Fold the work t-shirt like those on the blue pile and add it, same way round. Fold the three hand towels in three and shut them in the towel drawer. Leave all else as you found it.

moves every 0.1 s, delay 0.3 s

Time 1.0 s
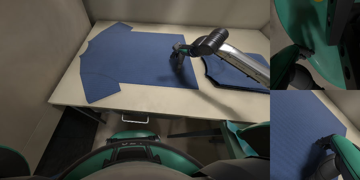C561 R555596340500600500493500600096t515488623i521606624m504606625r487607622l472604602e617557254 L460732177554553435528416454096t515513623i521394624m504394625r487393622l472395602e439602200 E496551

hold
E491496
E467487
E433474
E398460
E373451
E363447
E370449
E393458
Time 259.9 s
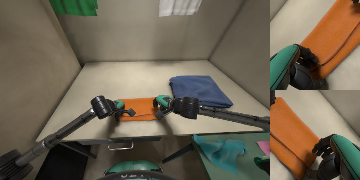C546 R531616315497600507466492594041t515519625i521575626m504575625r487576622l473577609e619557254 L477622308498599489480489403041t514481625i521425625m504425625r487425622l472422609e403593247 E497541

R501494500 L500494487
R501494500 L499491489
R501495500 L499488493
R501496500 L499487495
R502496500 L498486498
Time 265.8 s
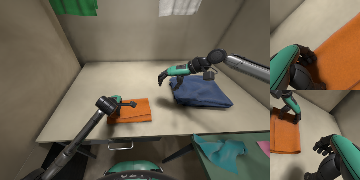C546 R541587332491599504409490540060t515509625i521584626m504584625r487585622l473587609e620546257 L472624322500600502505502400061t516491624i521416625m504416625r487415622l472413609e420606236 E497541

L467501493
L470501494
L475501495t499498500i500502501m500500501r500504500l500505500
L481501496t500493499i500504500m500502500r500506500l500506500
L487501497t500492500i500505500l500505500
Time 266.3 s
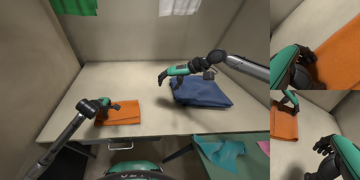C546 R541587332491599504409490540060t515509625i521584626m504584625r487585622l473587609e620546257 L456624318500600502505502400061t515491625i521416625m504416624r487415622l472413609e408602227 E497541

L493501499t500494499i500505499m500503500r500505500l500503500
L497501500i500504500m500503501r500505500l500504500
Lm500503501r500505500l500505500
Li500502500m500503500r500504500
Lt499500500i500502500r500503500l500503500
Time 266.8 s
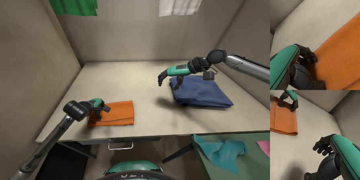C546 R541587332491599504409490540060t515509625i521584626m504584625r487585622l473587609e620546257 L447624316500600502505502400051t516485624i521420625m504418624r487421622l473419609e402599223 E497541

Lm500502500l500502500
Lr500502500
Ll500501500
Li500501500e503502499
Lm500501500l500501500e514509494
Le525515490
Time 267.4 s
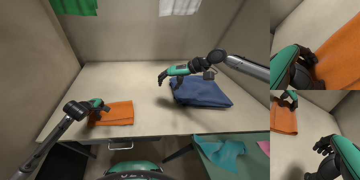C546 R541587332491599504409490540060t515509625i521584626m504584625r487585622l473587609e620546257 L447624316500600502505502400047t516484624i521423625m504422625r487427622l473425609e402599223 E497541

Le532517489
Lr500501500e534516490
L499501500e535514491
Le525509494
L499501499i500501500
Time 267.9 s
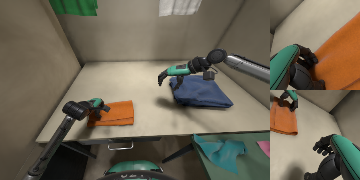C546 R541587332491599504409490540060t515509625i521584626m504584625r487585622l473587609e620546257 L447624316500600502505502400046t516484624i521423625m504423625r487428622l473426609e411603220 E497541

hold
hold
Ll500501500
hold
L495501499
L490501498
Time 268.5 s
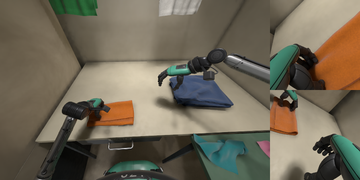C546 R541587332491599504409490540060t515509625i521584626m504584625r487585622l473587609e620546257 L447624316500600502505502400046t516484624i521424625m504423625r487429622l473427609e420607217 E497541

L482501496
L475501495
L471501494
L470501494
L470501494
L470501494
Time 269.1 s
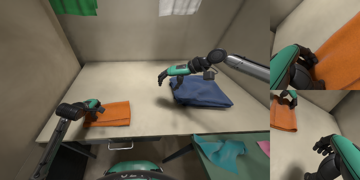C546 R541587332491599504409490540060t515509625i521584626m504584625r487585622l473587609e620546257 L441624315500600502505502400046t516484624i521424625m504423625r487429622l473427609e417606214 E497541

L474501495
L479501496
L487497497
L494491499
L498483500
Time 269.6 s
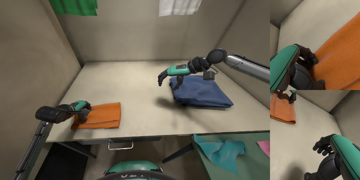C546 R541587332491599504409490540060t515509625i521584626m504584625r487585622l473587609e620546257 L427624312500600502505502400046t516484624i521424625m504423625r487429622l473427609e411602208 E497541

L500477500m500501500
L500481500t500503500i500495500m500496500r500490500l500490500
L500490500t500507500i500491500m500492500r500488500l500487500
Lr500488500
Ll500495500
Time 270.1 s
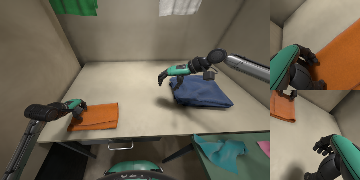C546 R541587332491599504409490540060t515509625i521584626m504584625r487585622l473587609e620546257 L424618311500600502505502400045t515484624i521424625m504423625r487429622l473427609e409601209 E497541

hold
R498499503500499501500 L501497505501502500500
R495498506500497501500 L501493513503506499500
R492496511500495502500 L502487523506511499500
R490495515501494502500 L502483531509514498500
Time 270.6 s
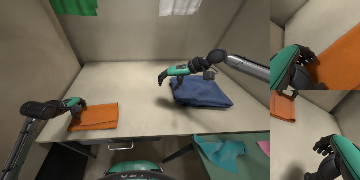C546 R541587332491599504409490540060t515509625i521584626m504584625r487585622l473587609e620546257 L424616311500600502505502400060t515491624i521415625m504416625r487415622l473413610e409601210 E497541

R489495517501493503500 L503481534510516498500
R488495517501492503500 L503481534511517497500
R489495517501492503500 L504481533511517497500
R489494516501492503500 L503481531511517497500
R490494514501493503500 L503483527511517498500
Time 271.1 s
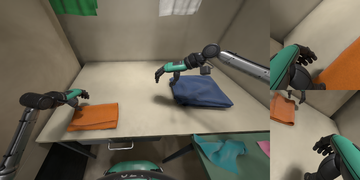C546 R537585338487599504406486532060t515509625i521584626m504584625r487585622l473587609e616549264 L425609324504599512486512402061t515491624i521415625m504415625r487415622l473413610e405600220 E497541

R491495512501493503500 L503485523511516498500
R492495510504493501500 L504486520510516501500
R492495508508492498500 L505486518508515506500e497493521
R492495507510492496500 L506487516507515510500
R492495506510492495500 L506488514507515511500
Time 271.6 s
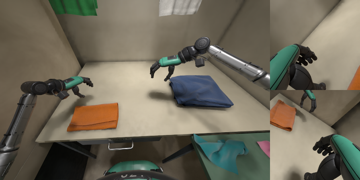C546 R531582346481598503404481519060t515509625i521584626m504584625r487585622l473587609e609552273 L427600339513595527459530414061t515491624i521415625m504415625r487415622l473413610e401597231 E497541

R493496506511492495500 L506489513506515511500
R494496505511492496500 L506489512506515511500
R494496504510492496500 L506490511506515511500
R494496504510492496500e498495503 L506490510507514511500
R494496504511492496500 L506490510507514511500
